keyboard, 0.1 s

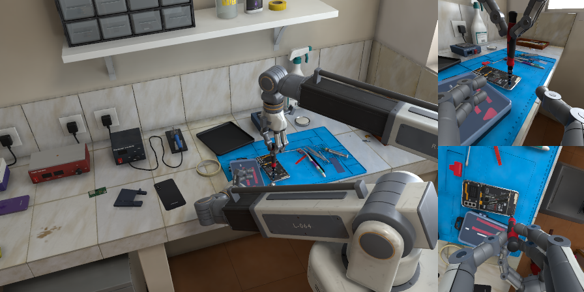R 122 754 1009, 1 100 0, 57 0 -82, 6, tips 0 -13 145, 12 12 146, -12 9 146. L 76 831 950, 65 22 73, 75 0 -66, 69, tips 0 44 145, 12 -42 147, -12 -43 147. Camera 896, -4 59 81, 100 7 0

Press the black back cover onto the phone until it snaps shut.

R> e6 x6
